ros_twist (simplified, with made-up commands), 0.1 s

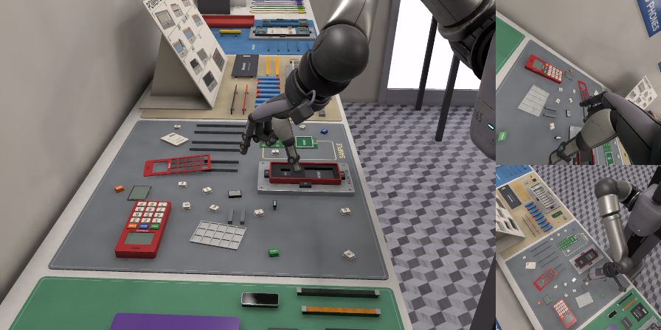R 483 53 127, 0 0 -100, 77 -64 0, 61, tips 13 -11 103, 13 89 104, 5 37 63, -9 34 56. Base. Camera 538 670 473, -3 -86 -50, -100 4 -1

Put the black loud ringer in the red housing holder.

twist: {linear: {x: 0.000, y: -0.003, z: 0.000}, angular: {x: 0.00, y: 0.00, z: 0.00}}
gripper: {position: 0.061}
thumb: {thumb_x: 0.000, thumb_y: 0.000, thumb_z: 0.000}
index: {index_x: 0.000, index_y: 0.000, index_z: 0.000}
middle: {middle_x: 0.000, middle_y: 0.000, middle_z: 0.000}
ring: {ring_x: 0.000, ring_y: 0.000, ring_z: 0.000}
cmd_vel: {linear: {x: 0.136, y: -0.138}, angular: {z: -0.27}}
